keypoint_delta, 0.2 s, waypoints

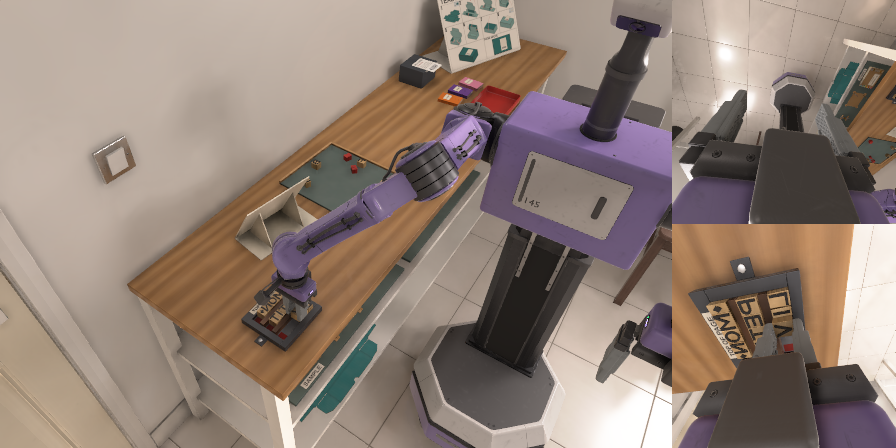R -95 984 692, 0 100 0, 82 0 -58, 24. L 380 563 279, 0 100 0, -82 0 57, 94. Base. Camera 1033, 0 71 71, 100 0 0

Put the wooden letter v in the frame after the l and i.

R500509500504500497496500503 L500500500 B500500500
